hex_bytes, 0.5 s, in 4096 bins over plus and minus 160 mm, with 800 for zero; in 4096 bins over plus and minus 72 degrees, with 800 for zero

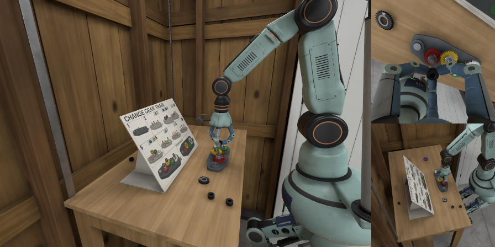R 143 310 700, 0 100 0, 41 0 91, 17, tips 0 -18 131, 14 8 131, -15 7 131. Base. Camera 404, -1 29 96, 100 2 0

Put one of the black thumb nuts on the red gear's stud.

8007F492E800800800FB8800800800800800800800800800800800800
